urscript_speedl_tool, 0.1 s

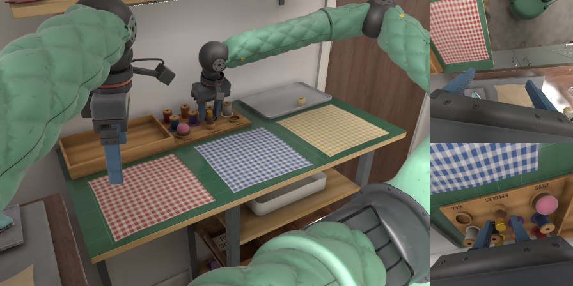R -38 516 1026, -12 97 23, -88 0 -47, 40. L -173 322 500, -8 100 -1, 17 0 -99, 110. Base. Camera 574, -2 52 85, 100 4 0

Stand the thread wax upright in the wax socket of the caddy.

speedl(in_tool([-0.033, -0.013, -0.119, 0.00, 0.00, 0.00]), a=5) # right
rq_move(161) # right
speedl(in_tool([0.000, 0.000, 0.000, 0.00, 0.00, 0.00]), a=5) # left
rq_move(0) # left
set_base([0.000, 0.000, 0.00])
